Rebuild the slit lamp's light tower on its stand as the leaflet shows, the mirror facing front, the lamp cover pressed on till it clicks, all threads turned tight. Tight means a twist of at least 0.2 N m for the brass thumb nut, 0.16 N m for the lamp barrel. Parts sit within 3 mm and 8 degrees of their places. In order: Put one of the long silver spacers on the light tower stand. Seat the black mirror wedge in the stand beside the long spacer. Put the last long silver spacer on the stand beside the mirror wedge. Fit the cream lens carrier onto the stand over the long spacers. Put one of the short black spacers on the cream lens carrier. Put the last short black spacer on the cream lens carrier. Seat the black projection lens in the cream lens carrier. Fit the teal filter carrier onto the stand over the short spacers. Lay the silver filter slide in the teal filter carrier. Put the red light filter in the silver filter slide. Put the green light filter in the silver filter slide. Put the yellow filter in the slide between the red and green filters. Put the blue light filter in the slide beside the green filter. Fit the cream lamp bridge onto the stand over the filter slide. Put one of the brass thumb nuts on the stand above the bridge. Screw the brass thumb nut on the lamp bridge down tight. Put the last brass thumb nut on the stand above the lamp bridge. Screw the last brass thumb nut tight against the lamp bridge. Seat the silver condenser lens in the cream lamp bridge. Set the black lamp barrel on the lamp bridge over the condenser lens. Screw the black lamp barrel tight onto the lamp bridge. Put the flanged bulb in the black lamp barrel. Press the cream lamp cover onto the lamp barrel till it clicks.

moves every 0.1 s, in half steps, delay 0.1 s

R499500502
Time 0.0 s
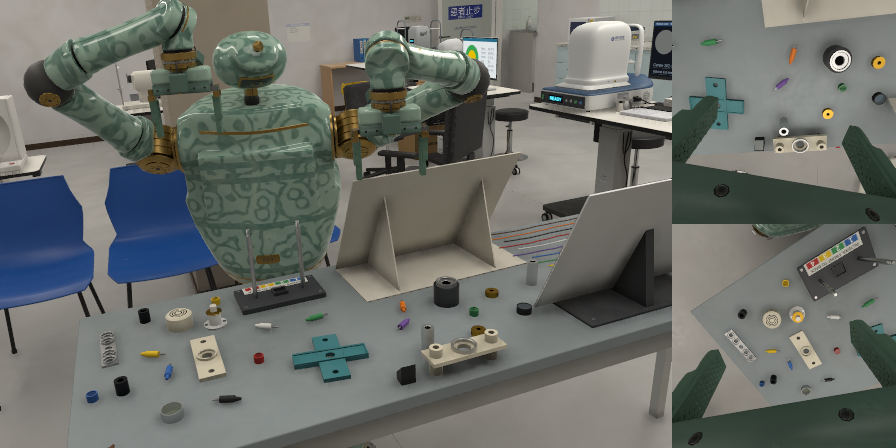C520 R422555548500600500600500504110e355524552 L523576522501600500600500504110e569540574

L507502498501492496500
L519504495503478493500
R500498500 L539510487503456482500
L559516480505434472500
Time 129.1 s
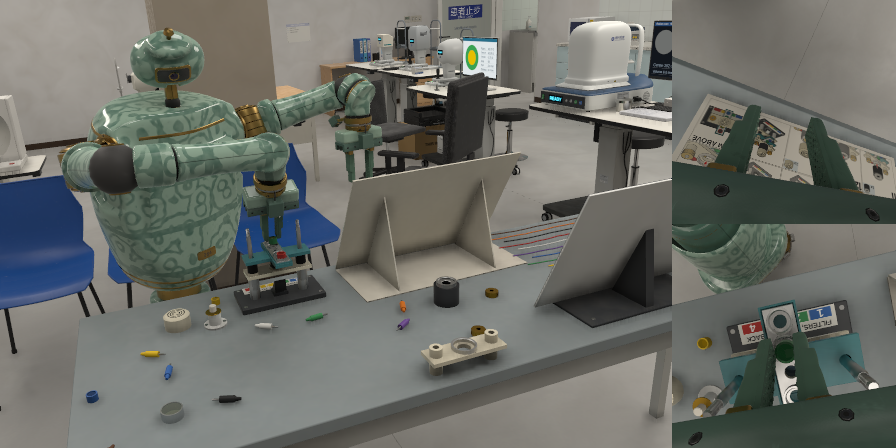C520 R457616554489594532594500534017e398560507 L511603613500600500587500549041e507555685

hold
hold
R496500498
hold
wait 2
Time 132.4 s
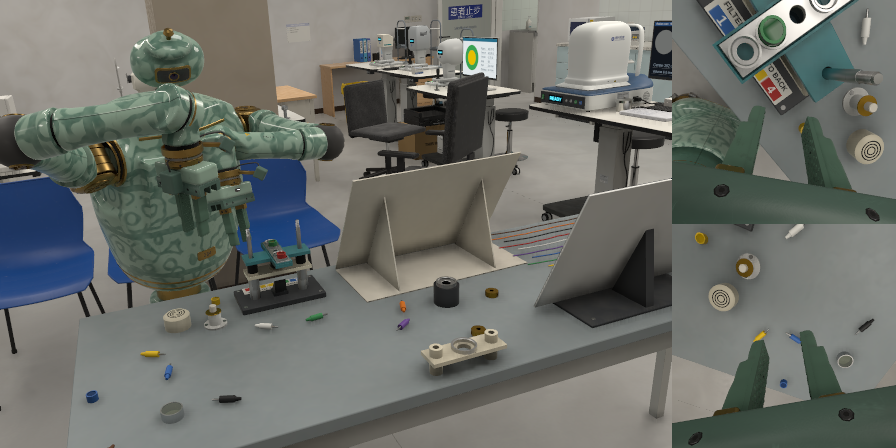C520 R430589493499600506578505437029e361543499 L439620554516596476448488416034e490576611

R472488439489530500500 L439580451503562479500
R485494469494516499500 L455564462501546483500e444572479
R496498489 L471542476500530489500
L485520489498516495500
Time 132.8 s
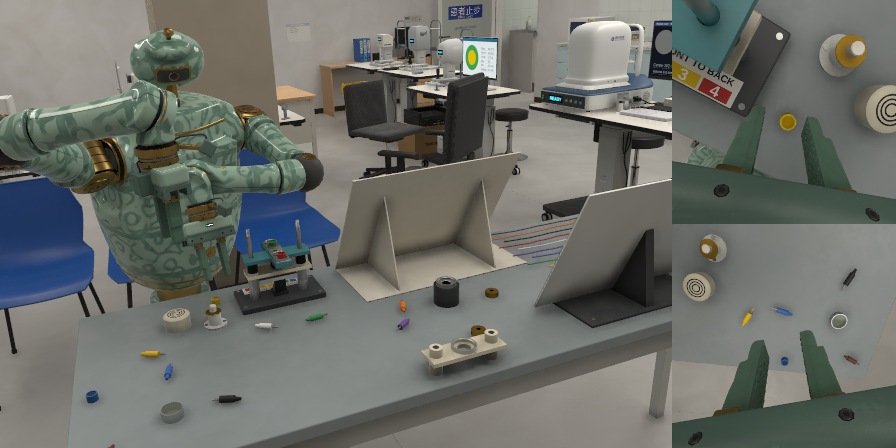C520 R425587482501600501564500423029e356543499 L427635545518594473418499442034e476592602

hold
hold
L502500501
hold
hold
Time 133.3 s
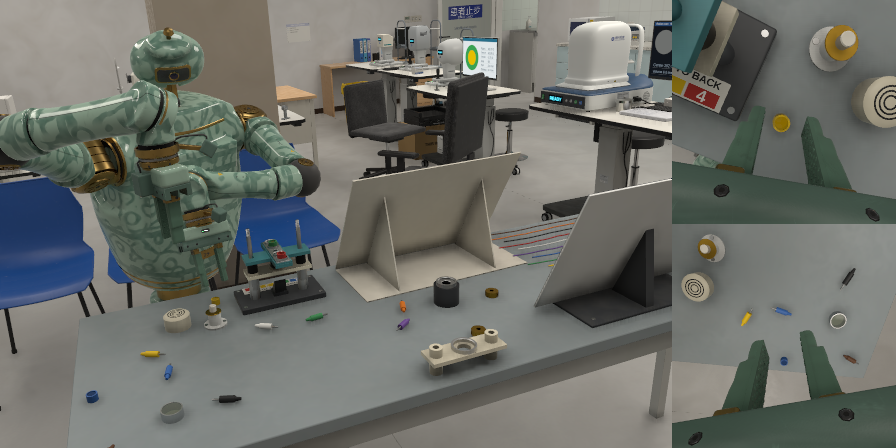C520 R425588482500600500564500423029e356543499 L426637544518594471416500446034e474595602

L497518501
L494536504501498498500
L494544504
L497542503
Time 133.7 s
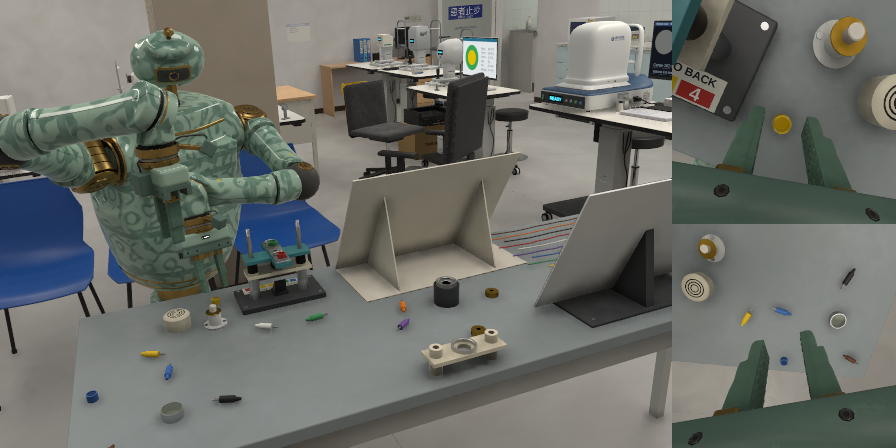C520 R425588482500600500564500423029e356543499 L425642544519594472416500445034e473598602

L499532502
L499520502
L499510502
hold
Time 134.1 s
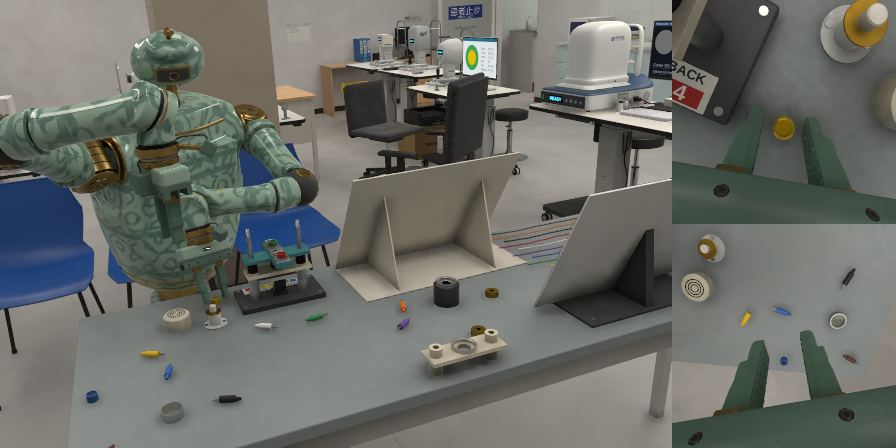C520 R425588482500600500564500423029e356543499 L425648544519594472416501445034e472602604

hold
L500498500500500500466
hold
hold
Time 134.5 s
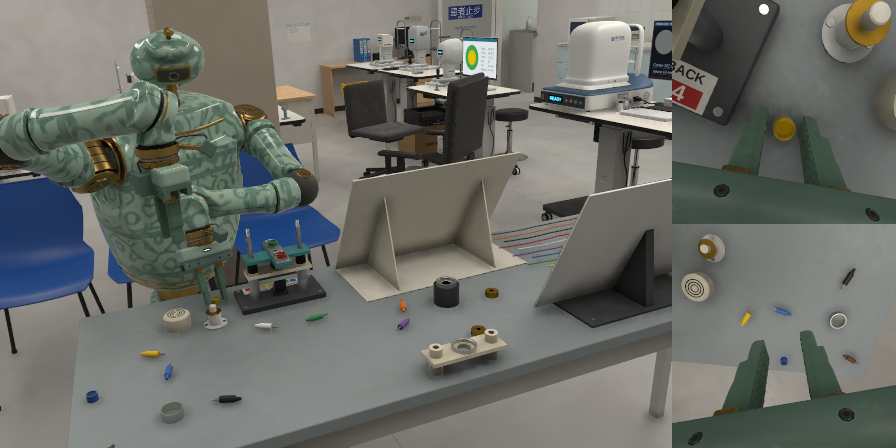C520 R425588482500600500564500423029e356543499 L425648544519594472416501445017e472602604

hold
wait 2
R491510496502494501505 L499480502
R478526490504490500500 L502456501
R461550480510482498500 L512422499500502500500e517452490
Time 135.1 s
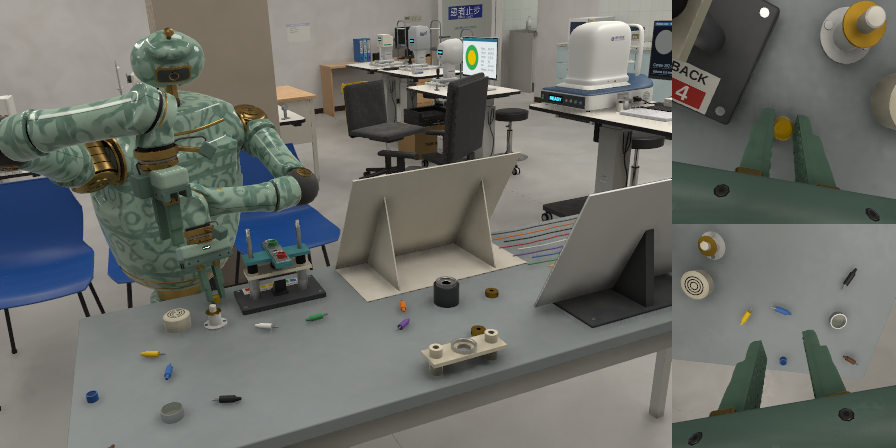C520 R424589482500600501566501425034e355543499 L425645544519594471416500445017e472601603

R447568472513474495500 L523394497500504500500e526432492
R439580466516468494500 L534378498502506501500e531418494
R435584464516468494500 L539374496502508501500e530410500
R433586463517468492500 L544374495500508500500e528410506
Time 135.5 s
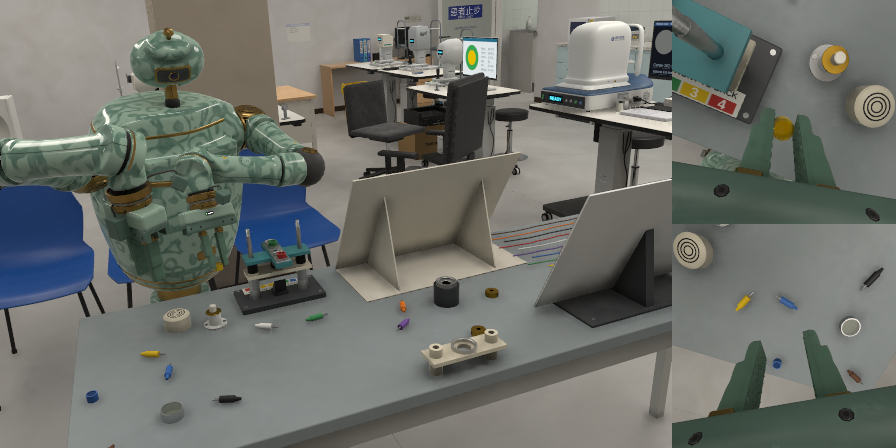C520 R413604476502599511579505439034e346552497 L430624544517594471414500448017e477589602

R433586463515466491500 L546376494501508498500e524416511
R431588463514466489500 L555400494501508498500
R433584463514468489500 L567430493500510500500
R437582465514470489500 L586472490500514500500
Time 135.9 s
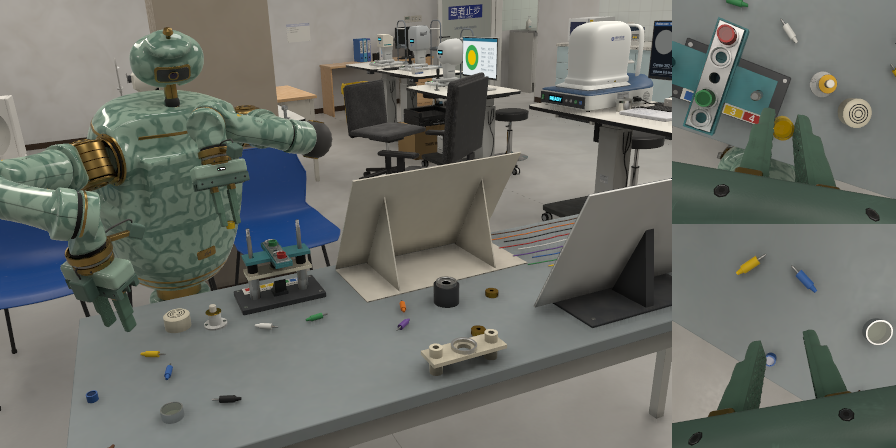C520 R399622468505597524592505460034e338561496 L441601542516594470411500454017e483572604

R442576468511472490500 L595508488500516500500
R456556476509478491500 L586552490498514499500
R470536484505486494500 L565580492498510499500e511604529
R485516493 L541578496498506499500
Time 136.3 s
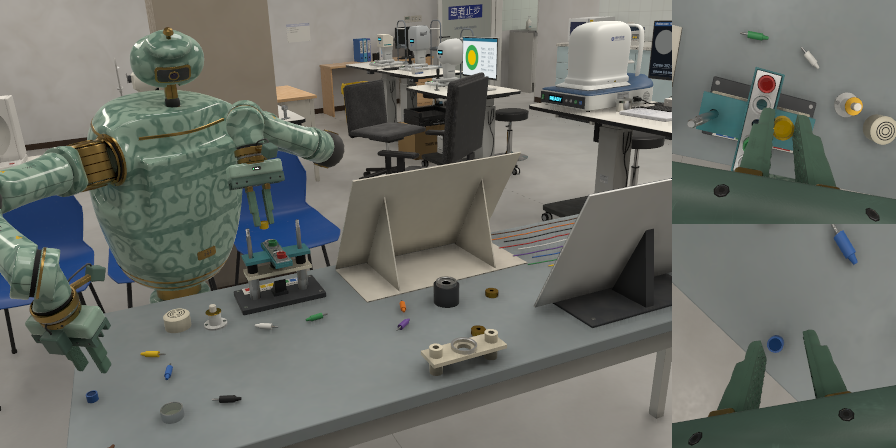C520 R388636462507594533597501477034e337567496 L459606540512594469407500463017e489580611

R495504498500498500500 L522558499499504497500
L508528501
hold
hold
